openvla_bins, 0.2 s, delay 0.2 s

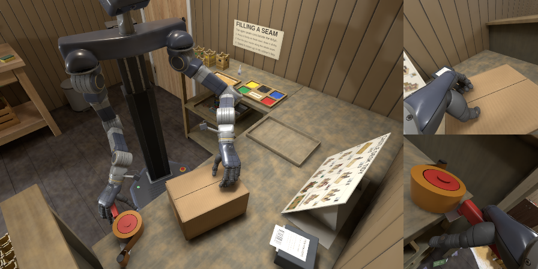R -366 338 958, 5 87 48, -48 45 -75, 63, tips 80 -8 105, 22 82 129, 4 58 117, -12 57 118, -28 60 112. L 62 166 850, -31 86 41, -42 -51 75, 48, tips 15 -16 124, 21 -78 125, 4 -78 125, -13 -78 122, -27 -81 109. Base. Camera 862, -3 -74 -67

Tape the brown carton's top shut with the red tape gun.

128 128 128 128 128 128 142 128 128 128 127 127 128 128 124 124 129 124 124 130 123 126 128 128 128 128 128 128 134 128 128 128 128 128 128 128 128 128 129 128 127 128 128 128 128 128 128
